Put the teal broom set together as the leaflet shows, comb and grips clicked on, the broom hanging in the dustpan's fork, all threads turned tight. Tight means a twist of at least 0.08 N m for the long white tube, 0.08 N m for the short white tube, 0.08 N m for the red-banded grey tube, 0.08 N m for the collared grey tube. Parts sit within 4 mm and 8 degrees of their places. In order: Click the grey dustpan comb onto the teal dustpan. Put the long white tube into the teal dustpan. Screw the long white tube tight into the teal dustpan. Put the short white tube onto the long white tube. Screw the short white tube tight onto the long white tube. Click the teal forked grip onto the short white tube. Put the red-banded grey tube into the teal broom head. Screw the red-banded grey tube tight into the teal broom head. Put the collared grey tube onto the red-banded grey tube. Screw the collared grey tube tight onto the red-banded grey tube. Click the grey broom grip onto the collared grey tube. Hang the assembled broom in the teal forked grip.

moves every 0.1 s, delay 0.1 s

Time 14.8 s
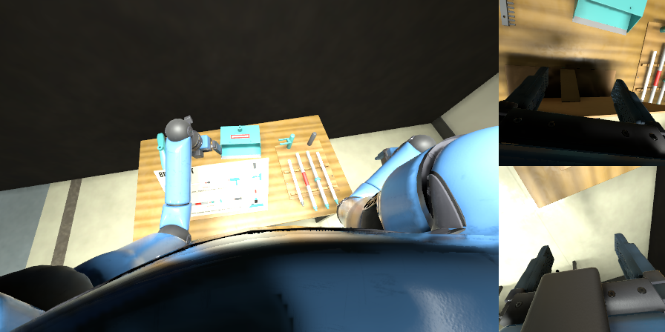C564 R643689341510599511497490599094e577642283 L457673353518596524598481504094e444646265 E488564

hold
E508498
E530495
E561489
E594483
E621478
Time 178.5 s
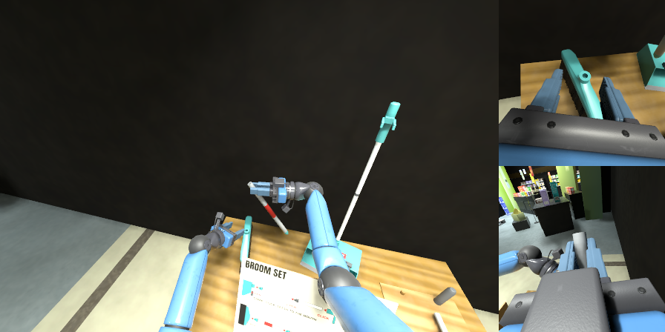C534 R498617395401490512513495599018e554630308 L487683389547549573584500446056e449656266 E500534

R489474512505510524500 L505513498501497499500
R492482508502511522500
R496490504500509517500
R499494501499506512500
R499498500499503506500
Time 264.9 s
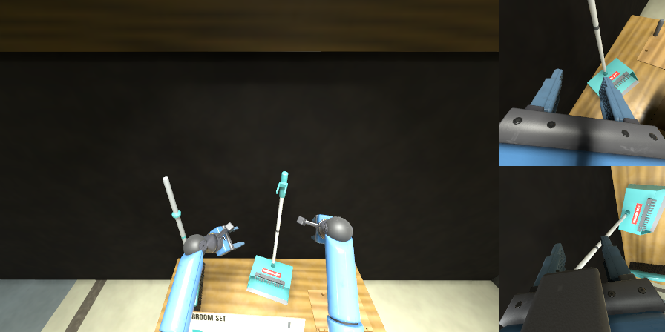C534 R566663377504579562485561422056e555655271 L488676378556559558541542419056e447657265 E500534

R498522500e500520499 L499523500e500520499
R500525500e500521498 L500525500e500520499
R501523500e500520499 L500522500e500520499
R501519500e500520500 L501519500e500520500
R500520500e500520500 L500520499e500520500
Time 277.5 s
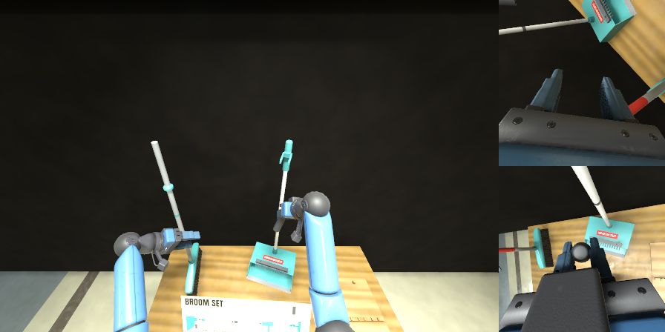C534 R531645380475580554597524509025e550648285 L445667368570555545440580496056e433654269 E500534

R500481500e501481499 L500481500e500480501
R500480500e500481499 L500480500e500480500
R500480499e501481499 L500480500e500480500
R500480499e500480499 L500480500e500480500
R500480500e500480499 L500480499e500480500
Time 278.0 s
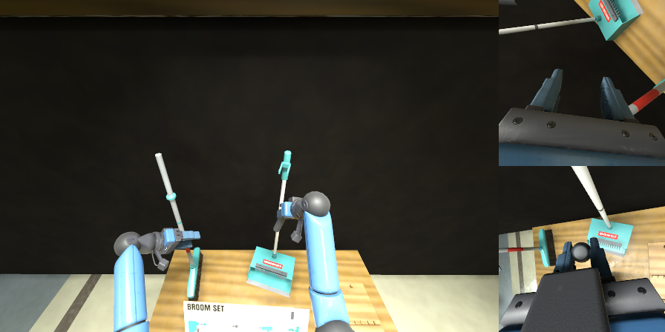C534 R531645380475580554597524509025e550648285 L445667368570555545440580496056e433654270 E500534

R500479500e500480500 L500479499e500480500
R501480500e500480500 L500480500e500480500
R501479500e500480500 L500480500e500480501
R500479500e500480500 L500480500e500480501
R500481500e500481499 L500480500e500480500
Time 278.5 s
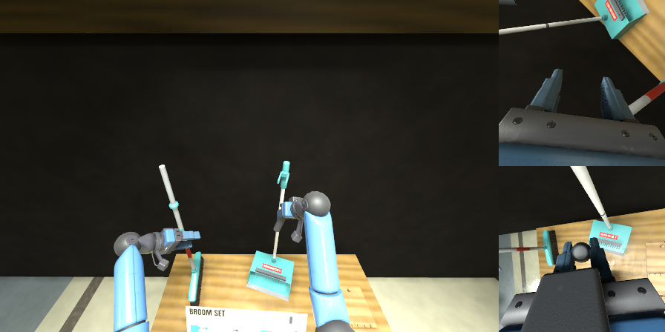C534 R532645380475580554597524509025e550648285 L445667368570555545440580496056e433654269 E500534

R500481499e500481499 L500480500e500480500
R500480499e500481499 L500480499e500480500
R500482500e500481498 L500482499e500480500
R500486500e500483496 L500487500e501481499
R500491500e500489497 L500492500e500487499
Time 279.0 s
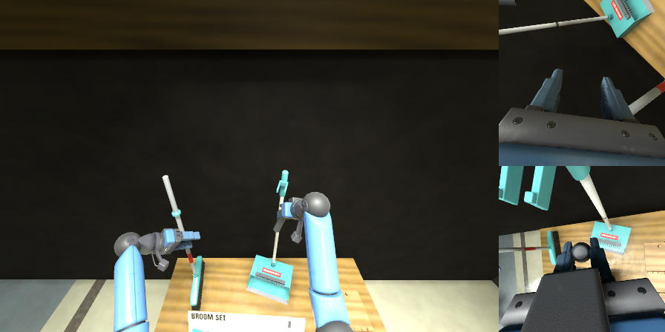C534 R532647380475580554597524509025e550648285 L445669368570555545440580496056e433654269 E500534

hold
hold
hold
hold
hold
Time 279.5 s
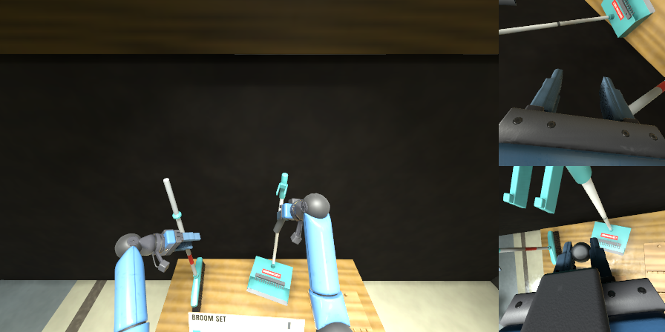C534 R532647380475580554597524509025e550648284 L445669368570555545440580496056e434654269 E500534

R490493499501498501500 L492498499505505502500
R479485498501496501500 L483497498510511504500
R467477498502493500500 L473497497516516506500
R457471499503489500500 L466497498522519507500
R451465500505486499500 L462495502527522508500
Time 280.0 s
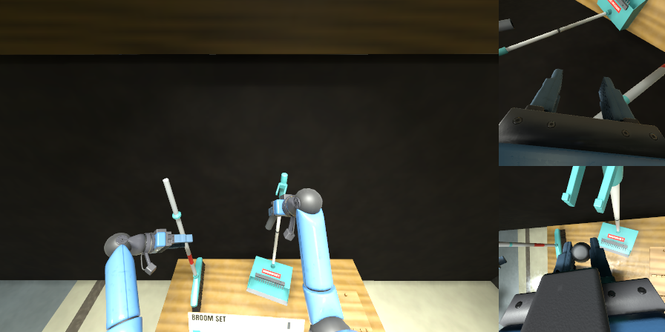C534 R518638379469578554595524520025e545645289 L434668367576550541437572529056e427652274 E500534

R449462500507485498500 L463494506530523509500
R449460501508484497500 L468492511533521509500
R449460502508484497500 L474490514534519507500
R449460502508484498500 L480489516533517506500
R449461502508485498500 L484490516530514506500
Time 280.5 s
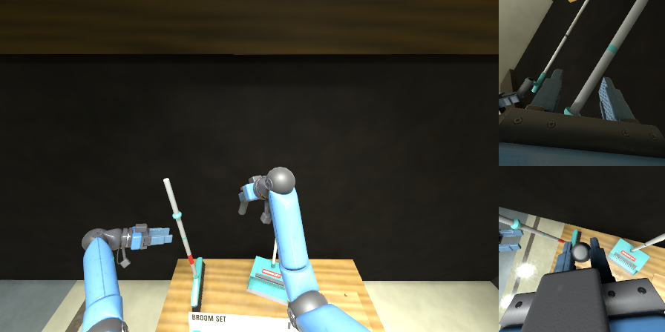C534 R489616380457573553585514550025e532634300 L418664373585537537452526584056e414641286 E500534

R449460501509486499500 L488492513524510505500
R450459500509487499500 L492494509517507503500
R451458499509487498500 L496497504509504502500
R451458499509487498500
R450459499509488500500
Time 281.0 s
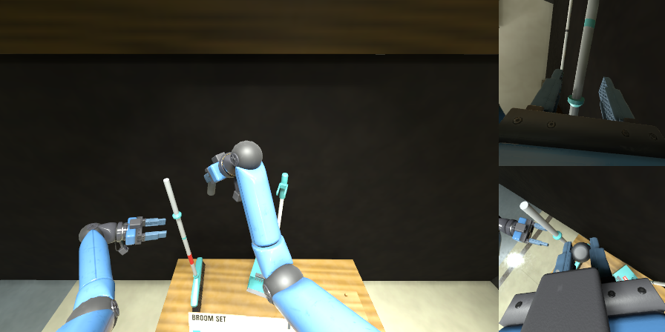C534 R461594381446566552570501572025e516619307 L414661378588531536462500593056e409635292 E500534

R449461498507489501500
R451467497504492503500 L500499500
R454472497502494505500
R463480497500496505500
R474487497499498504500
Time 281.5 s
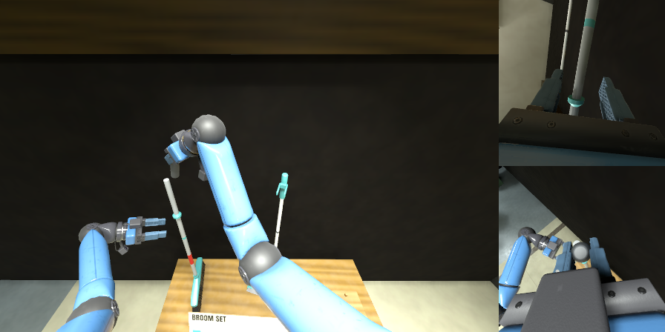C534 R435577379435559548558499581025e504603309 L414661378588532536462500592056e409635292 E500534

R487494498
hold
hold
hold
hold
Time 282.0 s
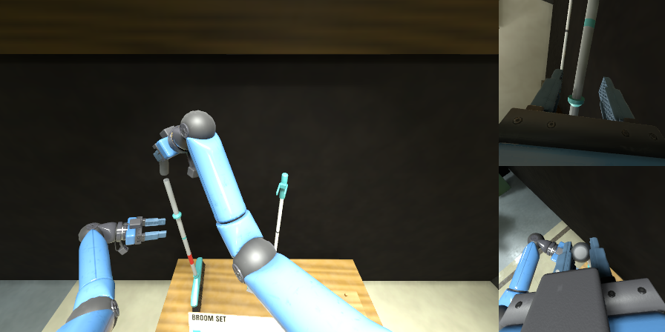C534 R432576379434558547558500582025e502601309 L414661378588532536462500592056e409635292 E500534

hold
R501500500
hold
R501499500
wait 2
R500502500 L505501502
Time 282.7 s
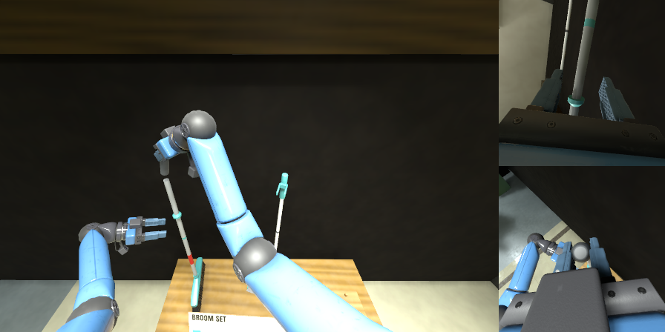C534 R432576379434558547558500582025e502601309 L414661378588532536462500592056e409635292 E500534

R500504500 L511502504
R500505500 L517502506501499500500
R500506500 L521503508
R499508500 L520504508
R499508500501499500500 L517502507500500499500
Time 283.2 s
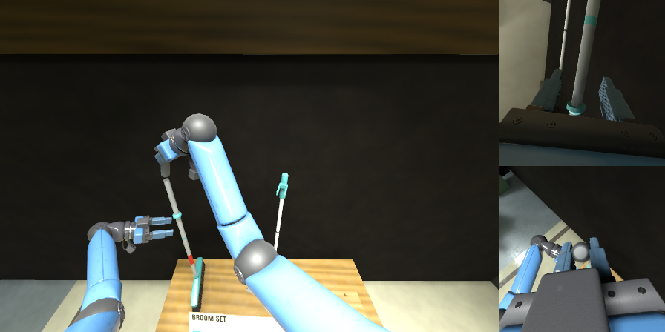C534 R432579379434558547558500581025e503604308 L422663381587531537461499592056e414637292 E500534

R500506500 L514502506
R500504500 L512503504
L509502503
R500500499 L506501502
L503500501
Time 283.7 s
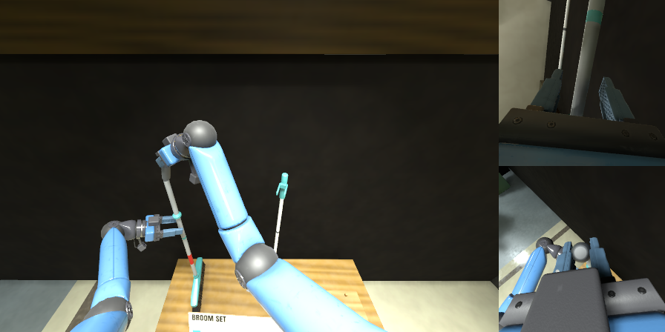C534 R432581380433558547557499582025e503605308 L428664384588531537461500592056e416638293 E500534

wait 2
L500500500500500500460
L500500500500500500460
L501499500500500500460
L501499499
L500500499500500500460
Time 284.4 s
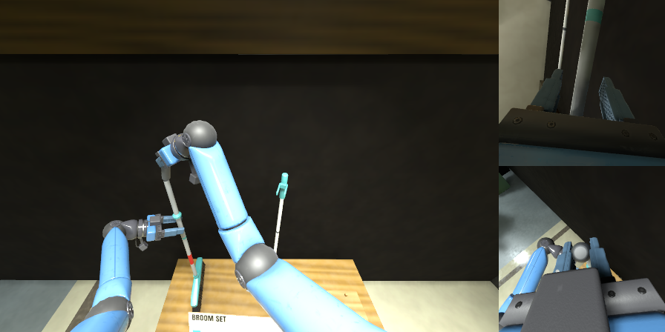C534 R432581380433558547557499582025e503605308 L429664384588531537461500592045e416638293 E500534

L500500499500500500463
L500499500
hold
hold
hold
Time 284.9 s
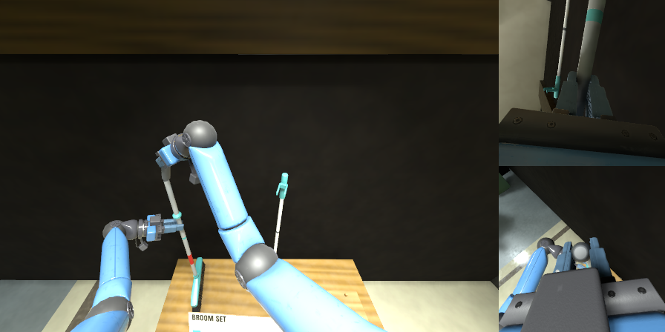C534 R432581379433558547557499582025e503605308 L429664384588531537461500592018e416638293 E500534

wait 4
R500499499
hold
hold
R500500499
R500502499
R500505499499501500500
R500505500
R499505500
R498504501
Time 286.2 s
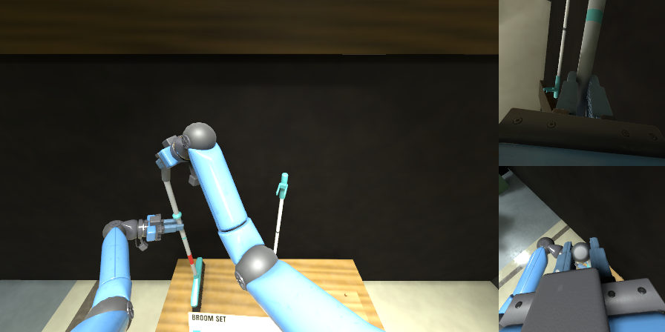C534 R431583380434558547558500581025e503606307 L429664384588531537461500592018e416638293 E500534

R497503501
R497502502
R496502502499500499500
R496501502498500498500
R496500502497500496500
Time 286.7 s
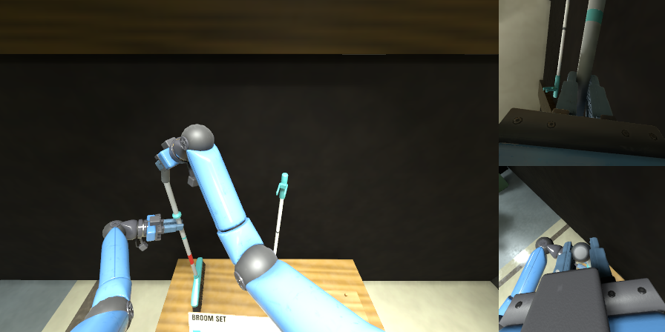C534 R430585381435561546558501581025e502604308 L429664384588530537461500592018e416637293 E500534

R496499502497500495500
R496499502497500495500
R496499503496500495500
R497499502496500495500
R497499502497500495500
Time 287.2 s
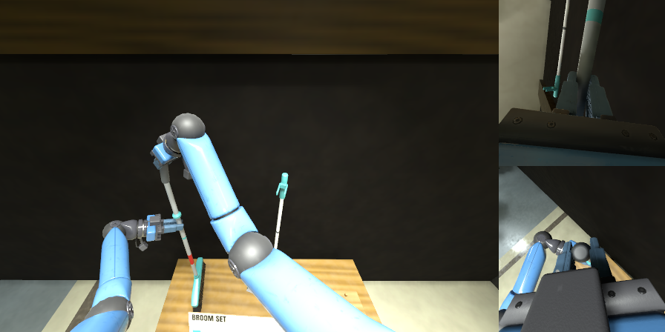C534 R428585382442571540558501582025e499594310 L429664384588530537461500592018e416637293 E500534

R497499502497500495500
R497499502497500495500
R497500502497500495500
R497500502496500495500
R497500502496500495500
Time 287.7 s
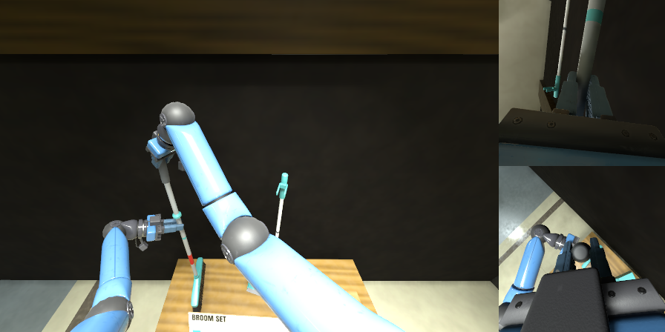C534 R426585384450579535558500582025e497582311 L429664384588530537461500592018e416637293 E500534

R498501501498500496500
R499503500499500498500
R500505499
R500505499
R500505499
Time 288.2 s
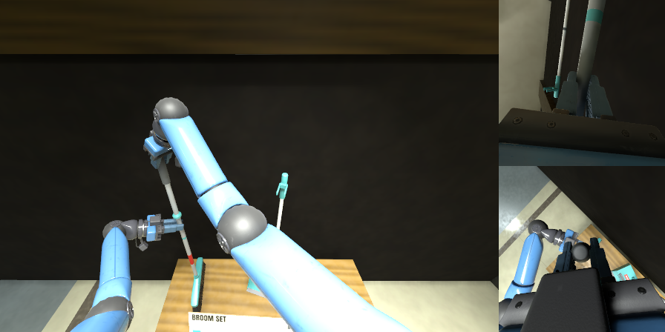C534 R425587384454583532558500582025e496579311 L429664384588531537461500592018e416637293 E500534

R500505499
R500505499
R500505500
R500505500
R501507500
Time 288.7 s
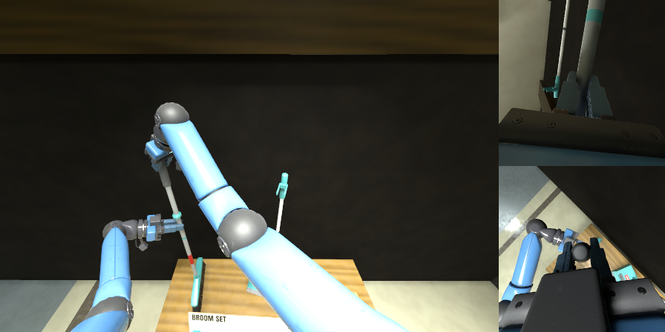C534 R425590384454582532558500582025e496580311 L429664384588531537461500592018e416637293 E500534

R500509500
R500512501
R499514501
R499515501
R498517501
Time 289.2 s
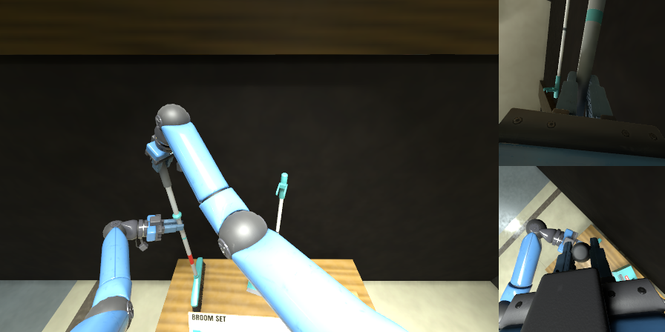C534 R425590384453582533558500582025e496582311 L429664384588531537461500592018e416637293 E500534

R499501502 L499501501
hold
hold
hold
hold
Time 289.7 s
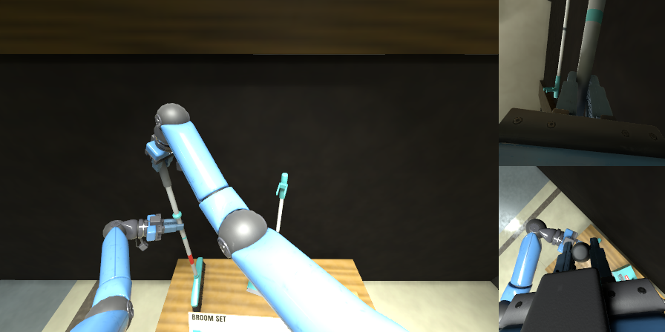C534 R425590384454582533558500582025e496581311 L429664384588531537461500592018e416637293 E500534

hold
R501500500
R500499500
R500498500
hold
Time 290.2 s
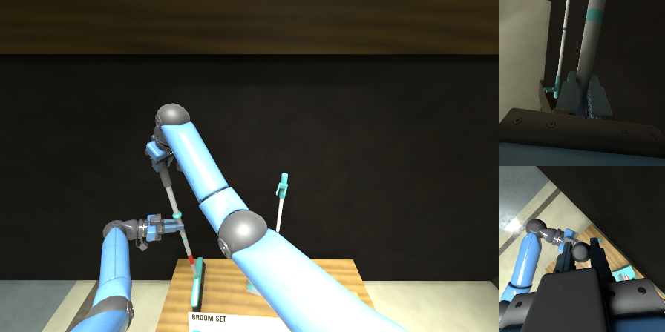C534 R425590384454582533558500582025e496581311 L429664384588531537461500592018e416637293 E500534

hold
R500498500499500500529
hold
hold
R501498499
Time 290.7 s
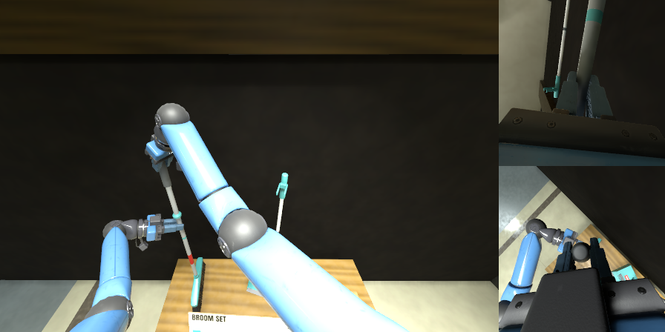C534 R425589384454582533558500582038e496580311 L429664384588531537461500592018e416637293 E500534

hold
hold
R502498499
R504492497
R508485495501499500500
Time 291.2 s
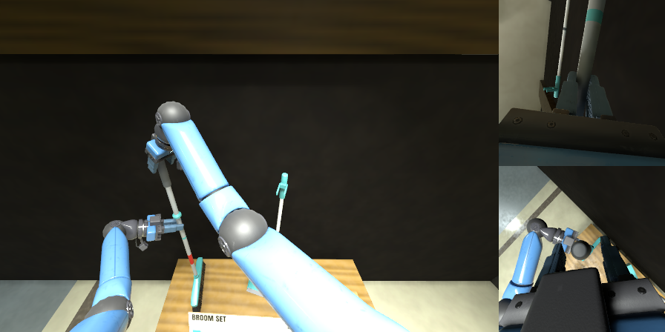C534 R426588384454583532558501582054e496580311 L429664384588530537461500592018e416637293 E500534

R512477493
R515468492504497499500 L501500500
R516459492508493497500 L501498500
R516455494511489496500 L501493500
R514454496514486496500 L502484500500499500500
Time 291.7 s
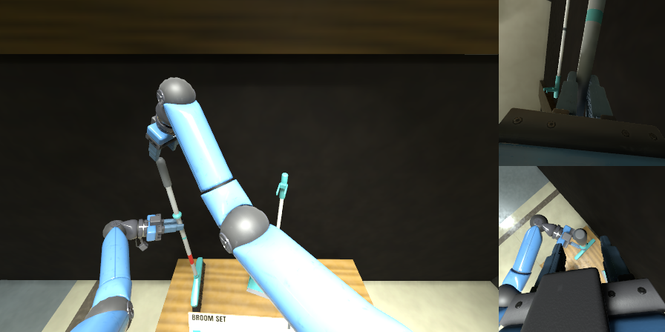C534 R434569379453580537549489587054e497577312 L429663384588531537461500592018e416638293 E500534

R511460497514486496500 L508478500500498500500
R508472498511489497500 L517475500501495500500
R505484499507493498500 L528475502501492500500
R503494500 L538479503501488499500
L545482503501484499500
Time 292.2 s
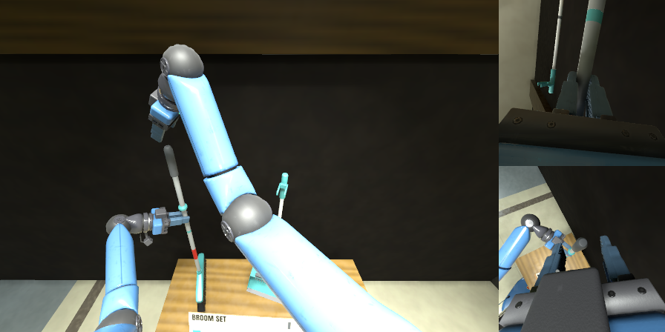C534 R438556379450576542532471590054e498572313 L441652385582532548449500586018e426646285 E500534

R501499500500500501500 L548482502501482499500
L550481501501481499500
L550481499501481499500
R500500499 L549482497501481499500
L548484497501482500500
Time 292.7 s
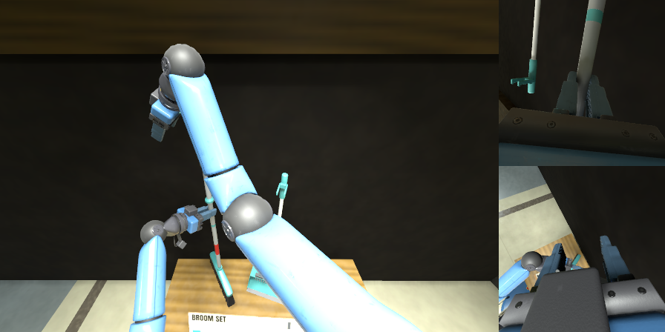C534 R438556379449575542532472590054e498572314 L468643386559532574422500562018e442655269 E500534

L546485496501484500500
L544486495500485499500
L542486494500486499500
L541486492501487500500
L539486491501487500500
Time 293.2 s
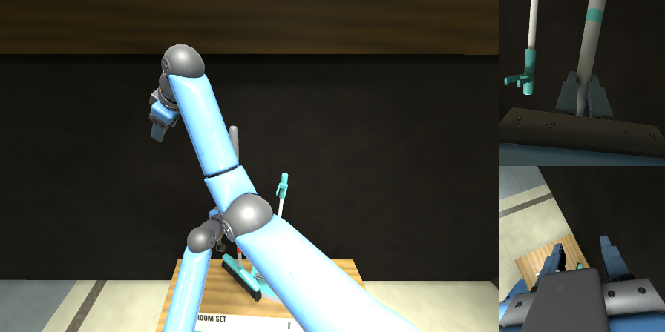C534 R438556379449575542532472590054e498573313 L493635383535531588407500537018e452656264 E500534

L538486490500486500500
L539490491500485500500
L542496495500485500500
L542502501501486499500
L540508507501488499500
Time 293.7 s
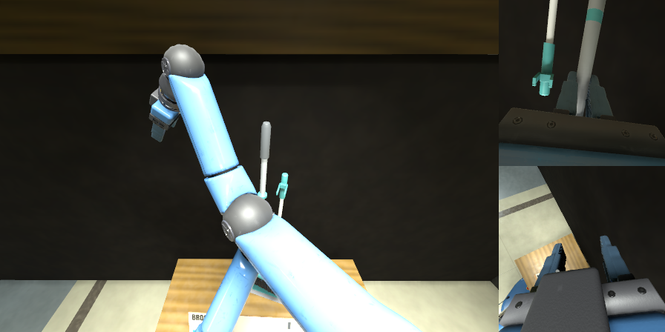C534 R438556379449575542532472590054e498573314 L513632380512531594401500513018e463653268 E500534

L533510511500492500500
L524509514500495500500
L514506514
L507502512500499500500
L502500507
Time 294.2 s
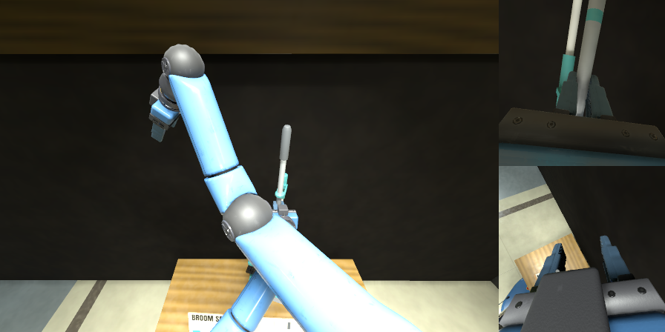C534 R438556379449575542532472590054e498573313 L528636387501530595400500501018e476647275 E500534

L500499502
hold
hold
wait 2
R499499499 L499499499
hold
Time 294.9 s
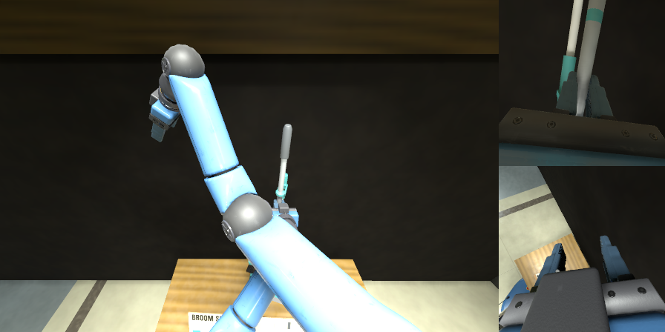C534 R437556379449575542532472590054e498573314 L528637388501531595400500501018e477646276 E500534

hold
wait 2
L501498500
L501498502500500501500
L502499504
L503499507
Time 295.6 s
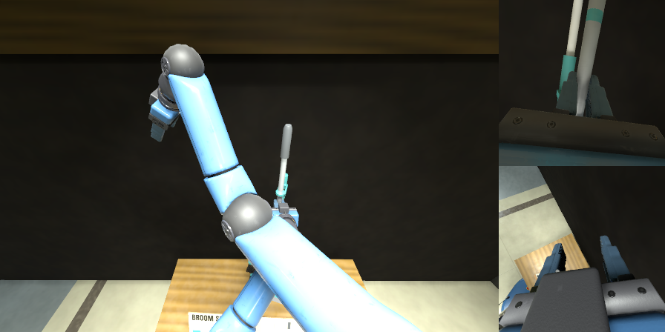C534 R437556379449575542532472590054e498572313 L528637389500531595400499501018e478645277 E500534

L504499509
L504499510
L503500510
L503500509
L503501507
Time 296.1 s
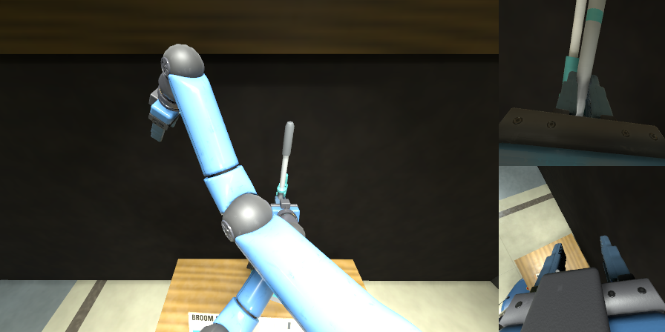C534 R437556379449575542532472590054e498572313 L530637394500531595400499500018e479643280 E500534

L503501505
L501502503
L500503501
L500502499
L500502499
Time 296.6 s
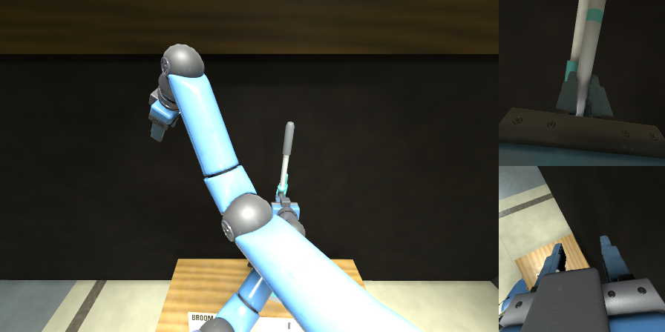C534 R437556379449575542532472590054e498572313 L531639397500531595400499501018e480641282 E500534

hold
hold
hold
L500500499500500500519
hold
hold
